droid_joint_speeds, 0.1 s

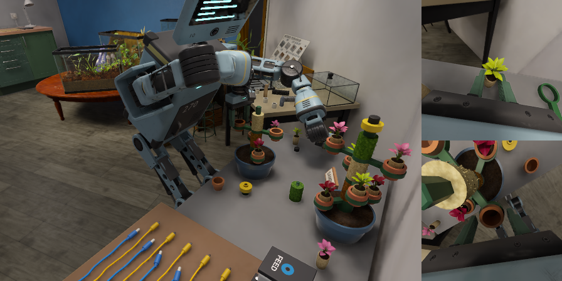R joints 148 14 -101 123 110 -73 -58, 332 -7 917, 0 0 -100, -32 -95 0, 63. L joints 121 18 -129 69 -113 97 143, 607 348 750, 4 83 -55, 100 -6 0, 28. Torso joints 331. Base. Camera 800 -826 1373, -52 69 -50, 81 59 -2

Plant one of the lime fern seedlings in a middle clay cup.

[0.16, 0.25, 0.24, 0.03, 0.29, -0.25, -0.17, 0.43, 0.35, 0.18, 0.05, 0.46, 0.02, 0.19, -0.02, 0.75, 0.000, 0.000, 0.000, 0.00]
